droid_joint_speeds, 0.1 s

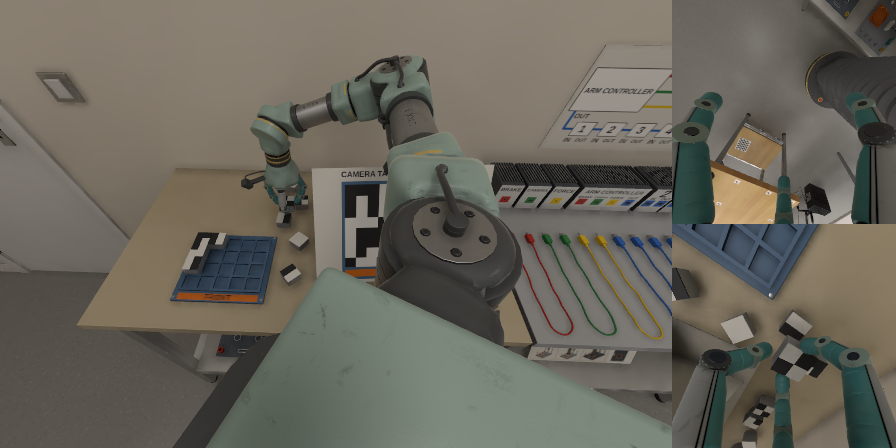R joints 87 70 -110 91 -114 80 -121, 443 -485 102, 0 0 -100, 50 -87 0, 39, tips 0 -24 145, 27 14 146, -25 12 146. L joints -8 128 15 117 -82 93 -87, 354 382 408, 0 0 -100, 0 -100 0, 142, tips 0 82 147, 71 -41 147, -71 -41 147. Torso joints 489. Base. Head -62 50. Camera 61 -69 670, 30 -56 -77, -88 -48 0

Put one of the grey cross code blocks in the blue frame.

[-0.19, -0.34, 0.25, 0.22, -0.11, -0.31, 0.82, 0.83, 0.000, 0.000, 0.000, 0.000, 0.000, 0.000, 0.000, 0.000, 0.000, 0.01, 0.00, 0.00, 0.01, 0.00, 0.00, 0.01, 0.00, 0.000, 0.000, 0.000, 0.000, 0.000, 0.000, 0.000, 0.000, 0.000, 0.000, 0.000, 0.000, 0.00, 0.00, 0.00]
